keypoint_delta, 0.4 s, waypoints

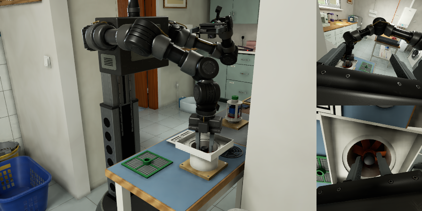R 159 457 865, 0 100 0, 93 0 -36, 36. L 205 65 1219, -50 7 -86, -86 2 50, 110. Base. Camera 1389, -1 32 95, 100 2 0

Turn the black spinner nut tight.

R500500500532500483468500517 L500500500 B500500500
